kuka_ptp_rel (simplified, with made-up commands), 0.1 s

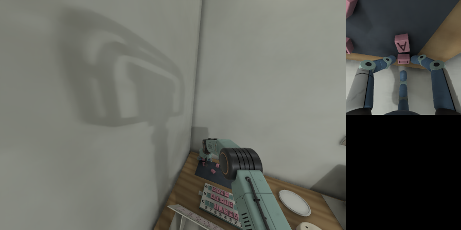R joints 6 57 61 -5 27 -48, 731 -94 27, 43 -10 -90, 64 73 23, 38, tips 0 -28 147, 23 14 147, -23 13 147. Torso joints 261. Base. Camera 65 203 742, 90 -7 -44, -7 -100 0

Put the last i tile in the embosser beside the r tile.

GRIP(28.0)
